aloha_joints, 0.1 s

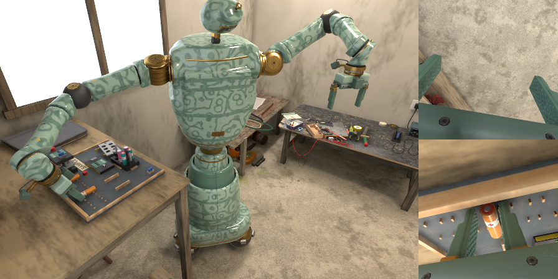R joints 78 72 -89 59 -107 111 -2, 397 -555 28, -28 32 -91, -77 -64 1, 27. L joints 26 122 -19 120 144 -90 43, 342 456 252, 0 0 -100, 0 100 0, 110. Torso joints 281. Base. Camera 1129 -240 629, -85 17 -50, 20 98 0
[0.453, 2.132, -0.324, 2.092, 2.514, -1.572, 0.751, 1.00, 1.364, 1.252, -1.552, 1.029, -1.872, 1.930, -0.029, 0.24, 0.281, 0.000, 0.000, 0.000]

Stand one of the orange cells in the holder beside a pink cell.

[0.453, 2.132, -0.324, 2.092, 2.514, -1.572, 0.751, 1.00, 1.358, 1.247, -1.552, 1.021, -1.868, 1.923, -0.030, 0.24, 0.281, 0.000, 0.000, 0.000]
